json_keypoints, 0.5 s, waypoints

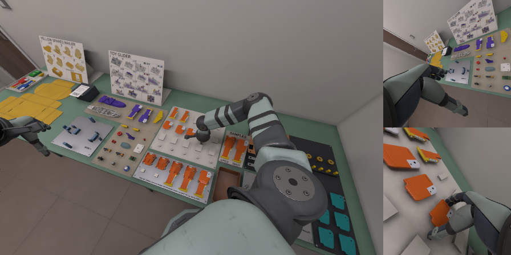R 476 -339 13, 1 -5 -100, 72 -69 4, 75, tips 13 -6 104, 20 82 105, 5 82 105, -8 35 52. L 520 213 389, 0 0 -100, -100 0 0, 81, tips 13 10 103, 18 -89 104, 3 -89 105, -11 -90 102. Base. Head -31 54. Camera 117 -38 749, 50 -30 -81, -52 -85 0
{"right": {"points": [475.3, -333.4, 133.0, 441.8, -306.1, 11.4, 510.5, -371.6, 14.9], "thumb": [13.4, -5.6, 104.4], "index": [20.1, 82.0, 105.3], "middle": [5.4, 82.0, 105.4], "ring": [-8.2, 34.8, 52.0]}, "left": {"points": [520.5, 212.9, 508.7, 469.9, 213.0, 388.8, 570.5, 213.0, 388.6], "thumb": [12.6, 10.3, 103.3], "index": [17.8, -89.0, 104.3], "middle": [3.4, -89.5, 105.3], "ring": [-10.6, -90.1, 102.1]}, "base": [0.0, 0.0, 0.000], "head": [-0.549, 0.948]}

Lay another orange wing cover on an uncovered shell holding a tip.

{"right": {"points": [473.9, -334.1, 137.7, 433.8, -319.3, 16.3, 518.6, -358.3, 19.4], "thumb": [12.4, -3.6, 104.4], "index": [20.1, 81.7, 105.3], "middle": [5.4, 81.8, 105.4], "ring": [-8.2, 33.8, 54.0]}, "left": {"points": [520.2, 212.5, 508.9, 469.7, 212.5, 389.0, 570.3, 212.5, 388.9]}}
